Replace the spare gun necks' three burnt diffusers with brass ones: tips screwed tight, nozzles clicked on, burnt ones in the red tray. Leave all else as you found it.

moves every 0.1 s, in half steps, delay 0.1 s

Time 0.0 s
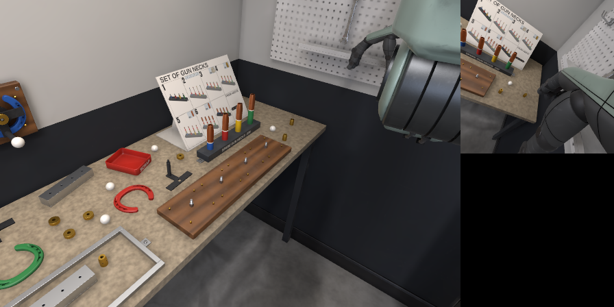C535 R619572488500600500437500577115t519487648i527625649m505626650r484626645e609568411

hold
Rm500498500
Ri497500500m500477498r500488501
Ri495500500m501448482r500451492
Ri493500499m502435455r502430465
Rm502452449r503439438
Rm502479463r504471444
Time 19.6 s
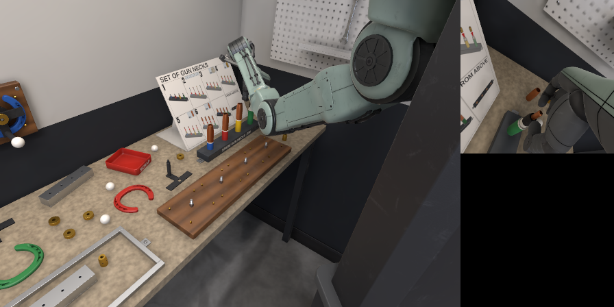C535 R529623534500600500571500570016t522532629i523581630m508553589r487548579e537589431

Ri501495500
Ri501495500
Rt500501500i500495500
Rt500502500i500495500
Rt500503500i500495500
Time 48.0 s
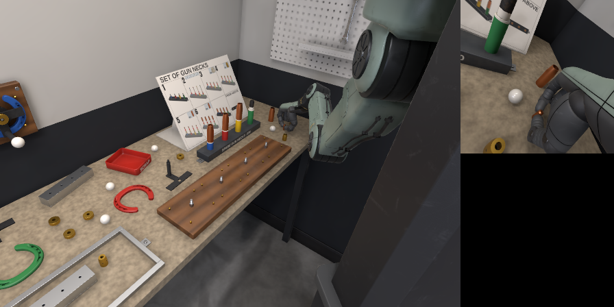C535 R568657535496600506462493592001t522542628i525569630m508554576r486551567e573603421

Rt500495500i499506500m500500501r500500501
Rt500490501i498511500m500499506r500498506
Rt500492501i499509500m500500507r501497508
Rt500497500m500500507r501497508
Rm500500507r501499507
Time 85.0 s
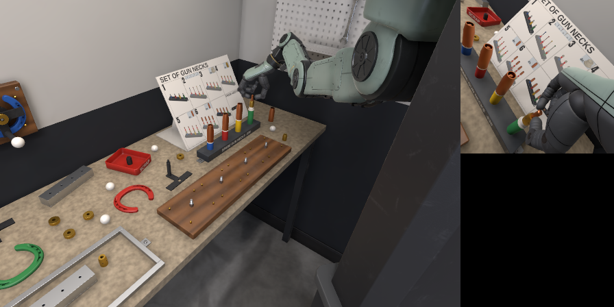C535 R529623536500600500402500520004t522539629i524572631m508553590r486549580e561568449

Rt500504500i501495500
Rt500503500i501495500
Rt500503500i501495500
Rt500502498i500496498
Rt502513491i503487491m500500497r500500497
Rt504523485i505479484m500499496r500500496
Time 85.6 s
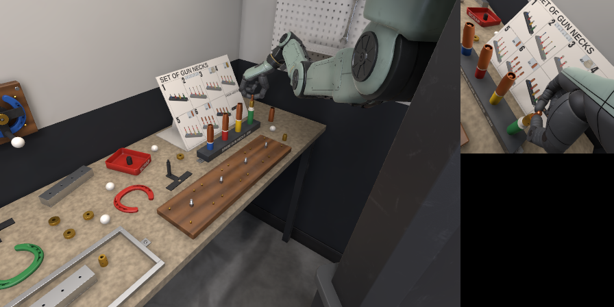C535 R528623535500600500402500520000t522542629i525567631m508553589r486549580e561568449

Rt504526483i504476482
R500498500500508500500t504526483i502475482m500500496r500500497
R501498502500524500500m500500496r500500497
R502498501500536500500m500500496r500500497
R502498501500540500500m500500496r500501497
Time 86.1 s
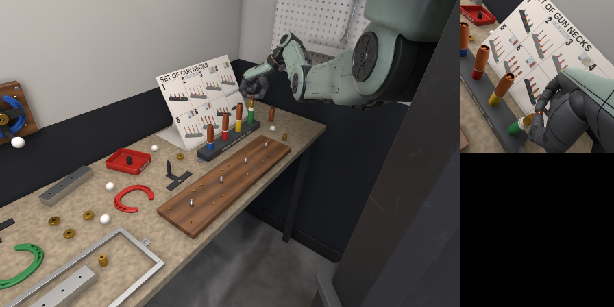C535 R528623535499600500405499531000t521544628i525567631m508552583r486549574e561576444

R502500501499548498500t505526483m500500496r500501497
R502500501499560498500
R502500501499568498500m500501497r500501497
R502500501499570498500
R502500499499572498500
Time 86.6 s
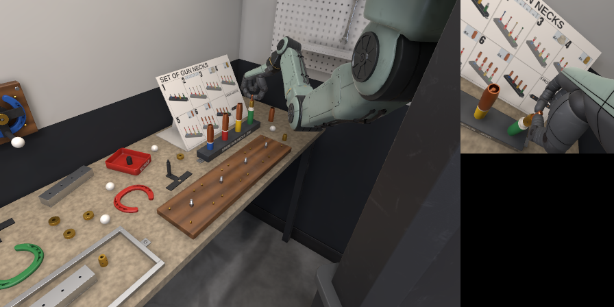C535 R529623535499600500435500576000t521544628i525567631m508553578r486550570e557592433

R502500499499572498500t506526483m500501498r500501498
R504500499499572498500
R504500499498572499500
R504500499498574499500t507525484i505475482r500501499
R503500497498576499500t507522487i504479485
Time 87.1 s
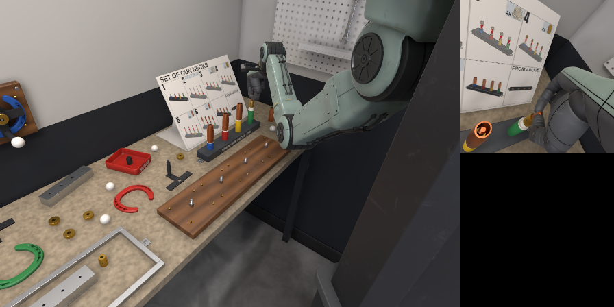C535 R529623535499600500498500600000t520544628i525567631m508554575r486551567e549598426

R501500498498576499500t506518490i503482488m500501498r500501498
R501500498498576499500t506513493i502486491
R501500498498576499500t507512494i502488492m500500499r500500499
R499500498498576499500i501488492m500500501r500500501
R498498499499574498500t507515492i499485490
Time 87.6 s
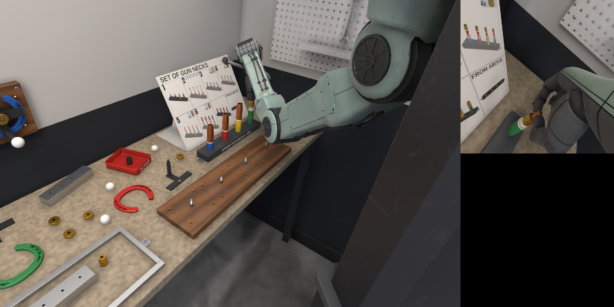C535 R530623534499600500565500576000t520544628i528566630m508555574r486552566e538590431

R498498499499564498500t508518490i500483488
R496498501498556501500t508521488i499481486
R498498501498546501500t509519490i501482488
R498498501498526501500t510521488i504480487
Rt510524485i504478485m500499501
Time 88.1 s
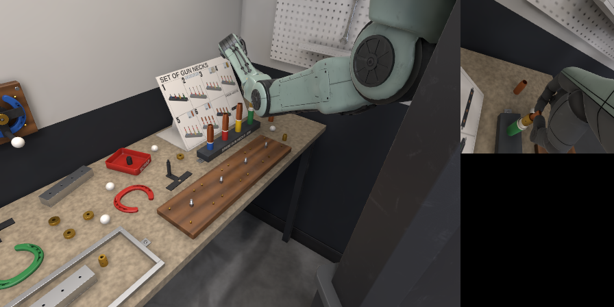C535 R530623534500600501594499533000t518544628i526566630m508555575r486552567e531575439

Rt511527482i505476482
hold
Rt507519489i503484489
Rt502505498i501496498
Rt500499500i499500500
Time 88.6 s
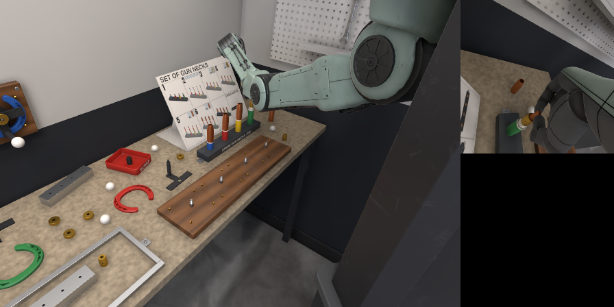C535 R530623533500600500595500531000t518544629i526566630m508554576r486552567e531575440

Ri499501500
Rt501498500
Ri500501500
Rt501496499i500503499
Rt502492500i499509499m500499505r500498505
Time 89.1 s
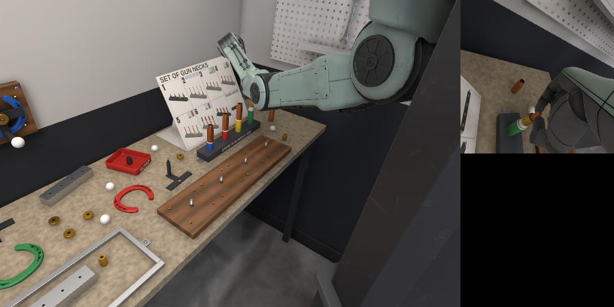C535 R529623534500600500595500532000t518542629i524568631m508554576r486552567e531574440

Rt503490500i499513499m500498508r500498506
Rt503490500i499512500m500499510r500499506
Rt502495500i499507500m500500507r500499507
Rm500501506r500499506
R500494500500498500500r500498505
